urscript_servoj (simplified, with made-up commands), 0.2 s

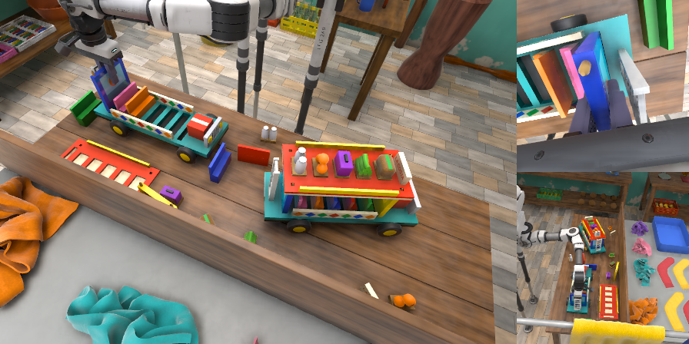R joints 0 104 93 90 76 87 -83, 631 -396 155, 1 0 -100, -10 -100 0, 14. Torso joints 623. Base. Camera 1186 201 721, -56 -12 -82, -30 95 6
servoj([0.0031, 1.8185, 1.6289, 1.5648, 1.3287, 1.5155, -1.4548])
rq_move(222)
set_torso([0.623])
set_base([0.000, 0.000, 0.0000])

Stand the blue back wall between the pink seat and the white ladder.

servoj([0.0033, 1.8136, 1.6333, 1.5694, 1.3333, 1.5093, -1.4581])
rq_move(255)
set_base([0.000, 0.000, 0.0001])
